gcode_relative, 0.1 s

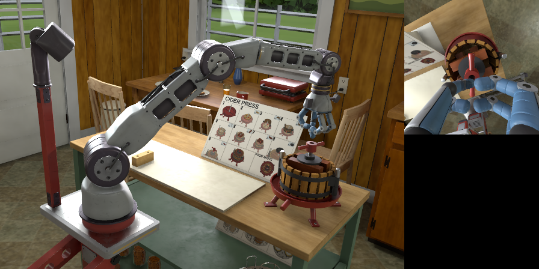R 882 -371 276, 1 1 -100, -36 -93 -1, 0, tips 1 -1 146, 18 12 112, -18 11 111, -18 -11 110. Base. Camera -370 -894 759, 73 59 -36, 64 -77 4

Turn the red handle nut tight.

G91 G1 X-4.1 Y-4.5 Z0.0
